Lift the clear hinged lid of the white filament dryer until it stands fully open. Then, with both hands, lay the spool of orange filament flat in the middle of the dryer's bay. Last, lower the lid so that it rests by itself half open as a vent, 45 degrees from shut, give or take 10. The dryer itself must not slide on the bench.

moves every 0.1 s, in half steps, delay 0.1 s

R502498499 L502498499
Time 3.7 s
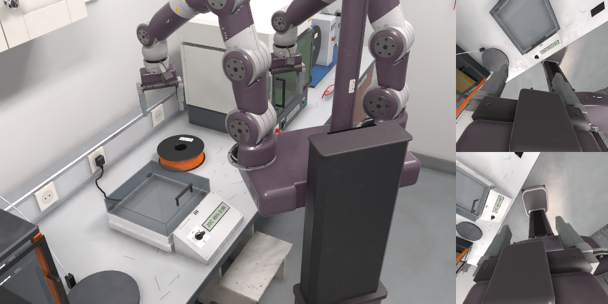C534 R536662565500600500597500526094e586568533 L447659539501600500597499526094e498567507

R502504499 L502502499
R502516501e500516500 L502514501e500516500
R502530501e502534501 L502530501e500534500
R502544499e500546500 L502544499e500546500
R504554499e498546501 L502554499e498546501
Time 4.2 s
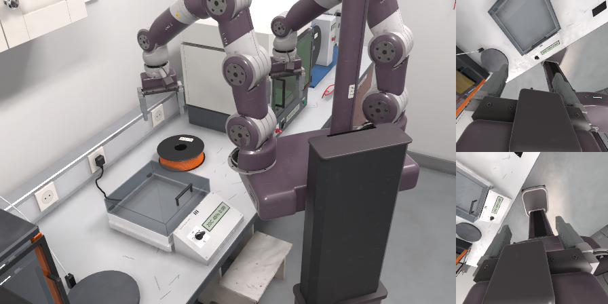C534 R536669565500600500597500526094e586574533 L447665539501600500597499526094e498573507

R504554499e497546503 L504552499e498546501
R502548501e498546501 L504546501e499544502
R502540501e500542500 L502540501e500542500
R502540499e500542500 L502540499e500542500
R502540499e502542499 L502540499e502542499
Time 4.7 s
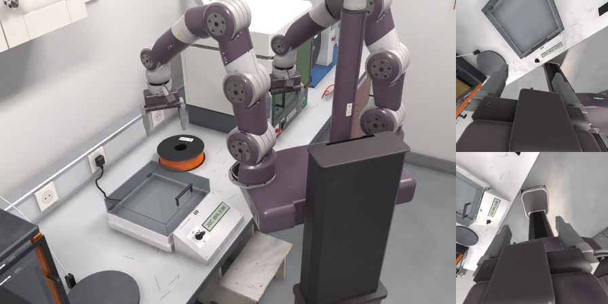C534 R536681565501600500597500526094e585586534 L447677539501600500597499526094e497584507

R502540499e502544499 L502538499e502544499
R502536501e502544499 L502536499e502544499
R502526501e505538497 L502526501e505540497
R502512501e505520497 L502512501
hold
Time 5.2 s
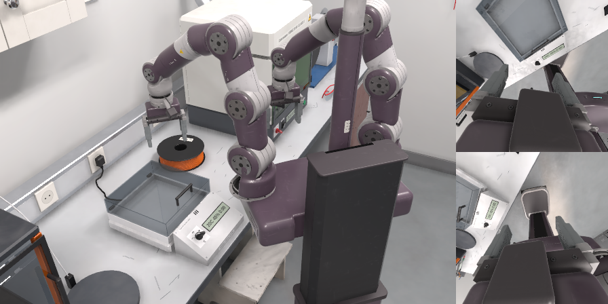C534 R536689565500600500597500526094e586594533 L447685539501600500597499526094e498593507

hold
hold
R502500499
L504504499499500502500
L514526495492504506500
L525554492486510513500
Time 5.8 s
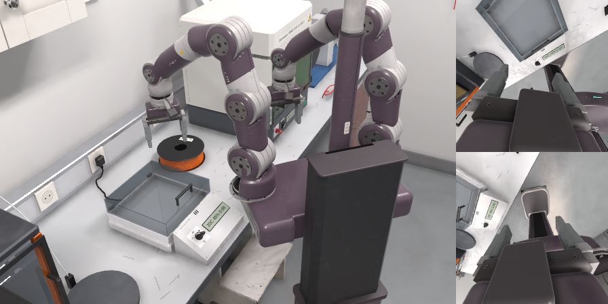C534 R536689565501600500597500526094e586595533 L447686539501600500597500526094e498594507

L537576491481516518500
L546584491480520522500
L549582494484526521500
L550578497489532518500
L550574497490534514500
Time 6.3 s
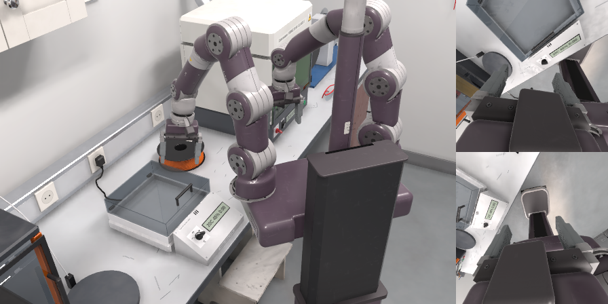C534 R536689565501600500597500526094e586595533 L456704537484598485598518510094e497596512

Re500498500 L549568496493536511500e504528534
Re500496500 L544562497494536509500e506534531
Re500496500 L542560497494536509500e511538530
Re500496500 L540556498496536507500e513540528
Re498498501 L537556501496538507500e514542526
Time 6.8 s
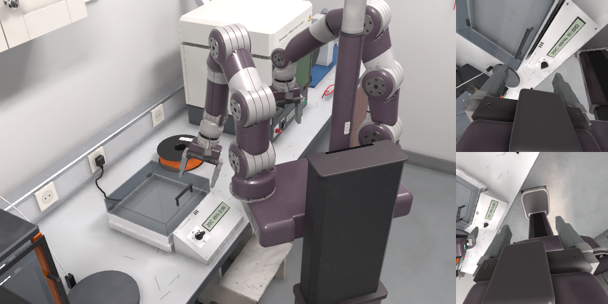C534 R536689565500600500597500526094e586595533 L467722536468594485593528477094e498604522

Re498498499 L531548502498534506500e515540522
L525538500499528504500e512534516
L516522500
L506508500500506500500
hold
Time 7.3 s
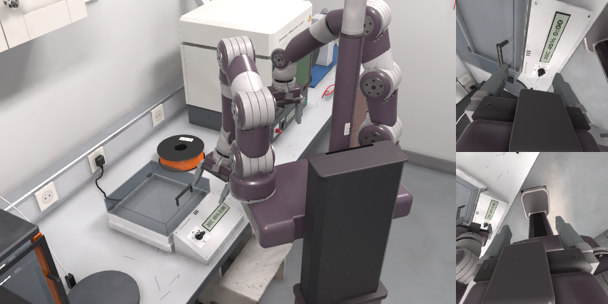C534 R536689565500600500597500526094e586595533 L474734536461592492582531453094e501613527

hold
hold
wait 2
L502496499
hold
hold
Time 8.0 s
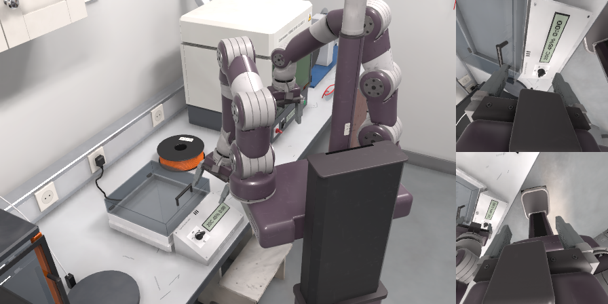C534 R536689565500600500597500526094e586595533 L474734536461592493582531453094e501613527

hold
Re500500500 L489522495e486520513
Re498500499 L477544492e473540524
Re498500499 L473552493500502500500e467548524
Re498500499 L474546497e471544515
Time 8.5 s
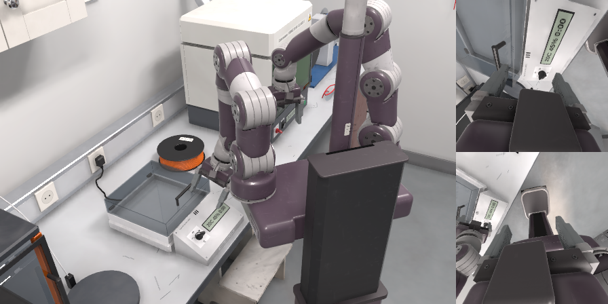C534 R536689565500600500597500526094e586595533 L471740535461592492582531452094e498617530

L477534500e477534510
L483518502
L489494503
L490470508501500502500
L482446512503500503500
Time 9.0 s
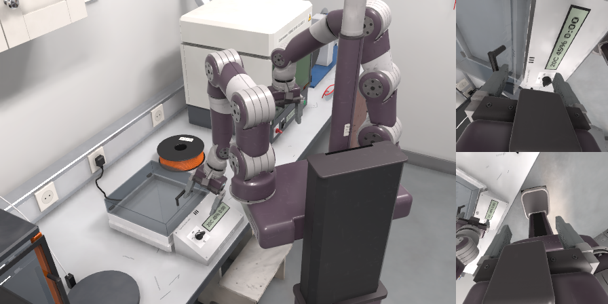C534 R536689565500600500597500526094e586596533 L466745536461592493582531452094e493623532

L471428517505500503500
L459418524505502505500
L449416530505502505500
L439418534505502505500
L432424538505502505500
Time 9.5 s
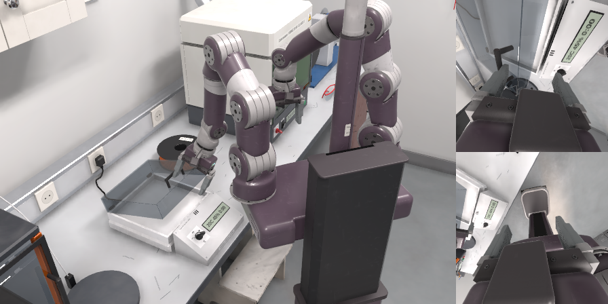C534 R536689565500600500597500526094e586596533 L457725541459591497581535453093e493608525

L427432543505500505500
L422440546505500505500
L418448547505502505500
L415452548505502505500
L412458551505502505500
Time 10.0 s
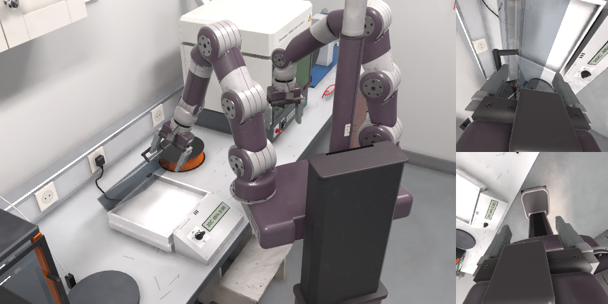C534 R536689565500600500597500526094e586596533 L436708553455589502579541454094e489600522

L412466551504500507500
L410474553504500507500
L412480551507502506500
L414474552507502506500
L416464552506502508500
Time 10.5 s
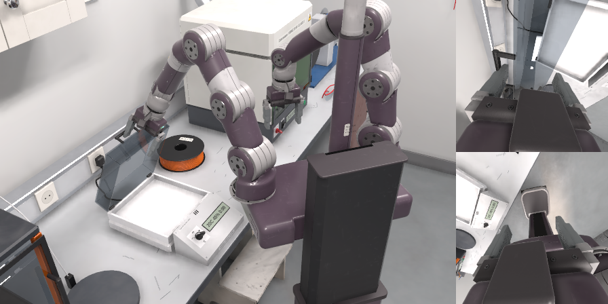C534 R536689565500600500597500526094e586596533 L416703565452588505577545455094e481604527

L418452547506502510500
L415446540506502510500
L420458537506500508500
L423474540506500508500
L439488534506500508500
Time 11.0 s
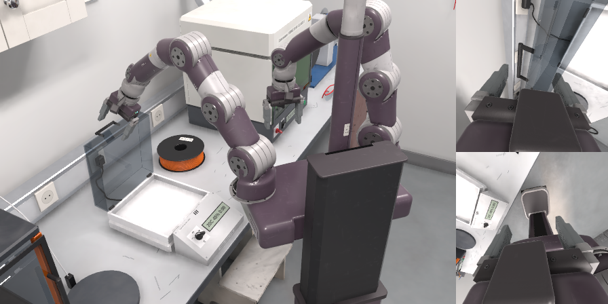C534 R536689565500600500597500526094e586596533 L394694578448585509575550457094e472611532

L459496522
L480496511503500505500
hold
hold
hold
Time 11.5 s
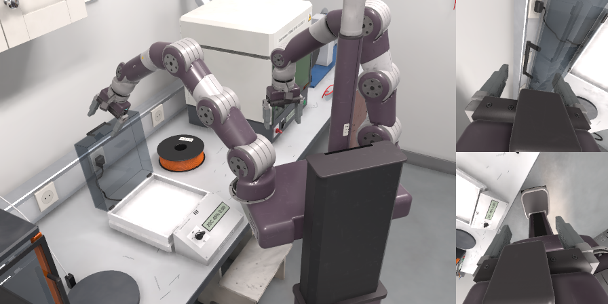C534 R536689565500600500597500526094e586596533 L386693582446583511573553458094e466616535

hold
hold
L505500497
hold
hold
hold
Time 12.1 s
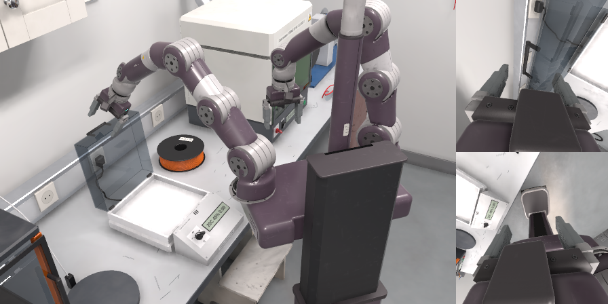C534 R536689565501600500597500526094e586596533 L386693582446583512573554458094e466616535

hold
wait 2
Re505508497 Le500498500
hold
R504500501e505516497 L507494498e500498500
R502516523508494500500 L522476493
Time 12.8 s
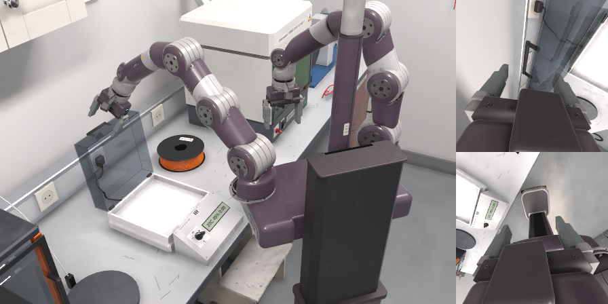C534 R536689565501600500597500526094e587597533 L386693582446583512573554458094e466615535

R501536552519488499500 L542458488
R497552576525480498500 L565446498503498497500
R492558587529476501500 L579448512508494494500
R487562588528472503500 L585464539513488489500
R483560580528470505500 L585486563518484486500
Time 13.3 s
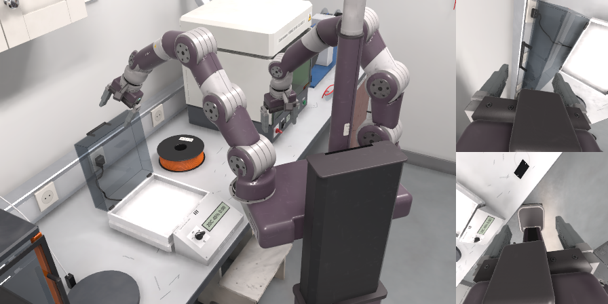C534 R534701582500599517592494539094e580601538 L400683583447584513575554462094e476608531

R475558572523468506500 L582502575521480483500
R467558564520464509500 L581510577522478481500
R462554552516464510500 L575516575522476481500
R460550543513464514500 L571524570521474483500
R454546535511462515500 L563530566521472483500
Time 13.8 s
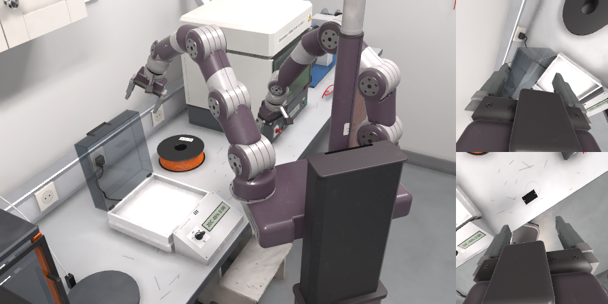C534 R525718599484594531575491566094e569611551 L421686603457588519589545490094e483609539

R451542529506462516500 L555536560519472484500
R458534520504470516500 L541534548516478488500
R471524517503480511500 L526528534512484493500
R478516513502482509500e498530514 L519522523510486494500e499510512
R479514509502482509500 L517518521508488494500
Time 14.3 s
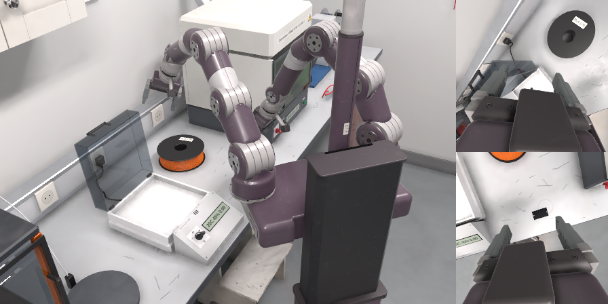C534 R516726605470591528559495580094e563616560 L430694614461589522592537512094e483613545

R471518507501480513500 L521526524508484492500
R462526513500472515500 L522542535513478491500
R452530518500466516500 L520560542515472491500
R451532520500462516500 L516572543517470492500
R453530523498462516500e492568537 L512578540517468490500
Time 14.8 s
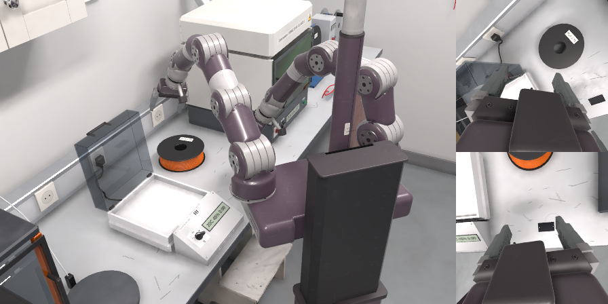C534 R506733609454587519540500592094e566631561 L434705623463590523590528533094e483619553

R459530524498462514500 L509582536517468490500
R466532526501462513500 L505586528517468490500
R473532530501462511500 L504590524517468490500
R487536536502462507500 L505594522517468490500
R501542544504462501500 L508600519517468490500
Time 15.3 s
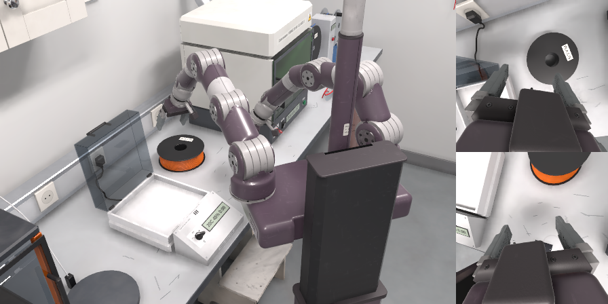C534 R497742616442582500506504600094e564649572 L435728631464590525578514561094e480634563

R515544547505464495500 L507598512517472492500
R521542545506468493500 L508590508515474491500
R522534533506476493500 L507566504512480493500
R514518516503488497500 L506532500
hold
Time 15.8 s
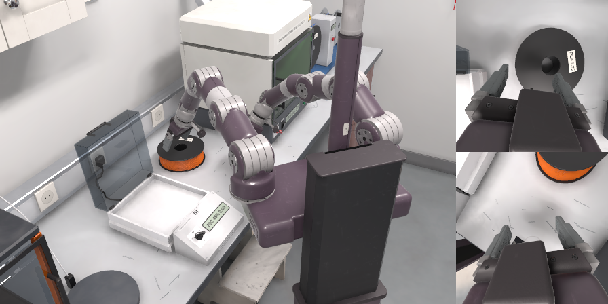C534 R500752627447584488478501598094e562666584 L436750635465590527562501578094e478651570

hold
R502496499
L501498498500500500500
hold
R504496499
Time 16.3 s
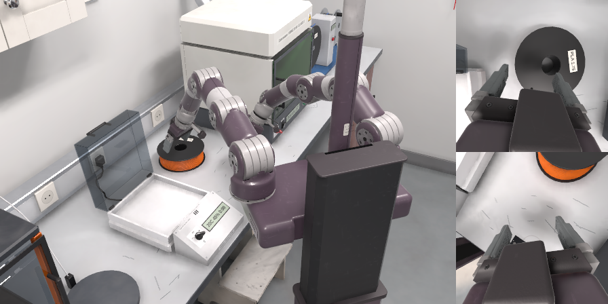C534 R500752627447584488478501598094e562667584 L437750634465590528563500578094e478652570

hold
hold
hold
hold
L486528505
L473558509
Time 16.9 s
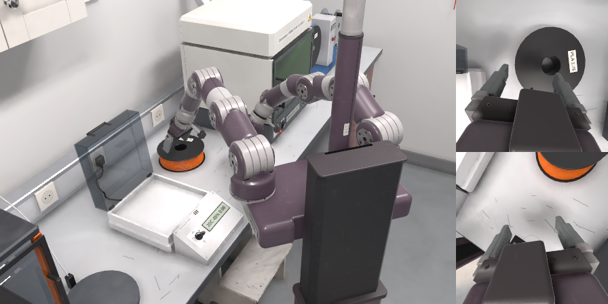C534 R500752627447584488478501598094e563666584 L436750635465589528563500578094e477654570

L470572513
L474564514
R503498497 L480548511
L488532507
L497514503
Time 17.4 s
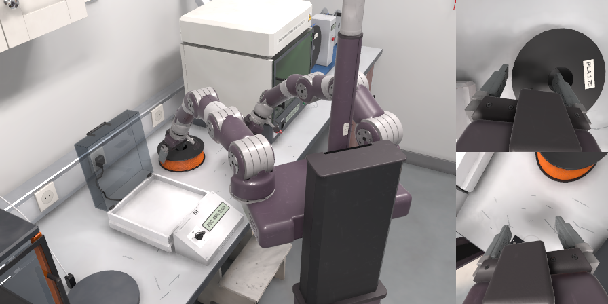C534 R500752627447584488478501598094e563666584 L430765638466590527562500578094e474671571

hold
hold
L502498499
hold
hold
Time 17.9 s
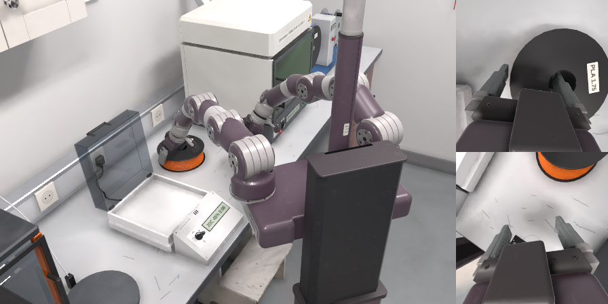C534 R500752627447584488478501598094e563666584 L429768639465590528563500578094e474675571

L503496497500500500460
L503496497500500500460
L503498497500500500460
L501498498502500501490
L503498497502500501490
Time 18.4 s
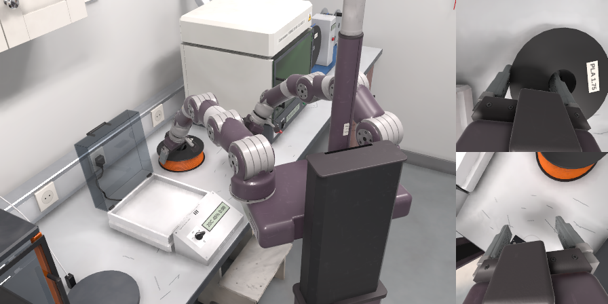C534 R500752627447584488478501598094e563666584 L429768638466590528563500578081e474675571

L514498487502510501490
L528498472502520501500
L542500457501530502500
L549500449501536502500
L550500445499538502500
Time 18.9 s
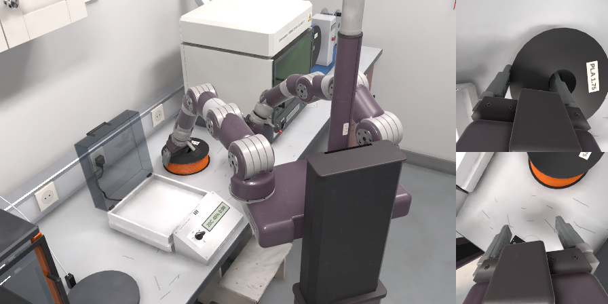C534 R500752627447584488478501598094e563666584 L435768633470590533574500567081e473666571

L546502444499538502500
L543502445499540502500
L544502441499540502500
L537502446499534502500
L529502454499528502500
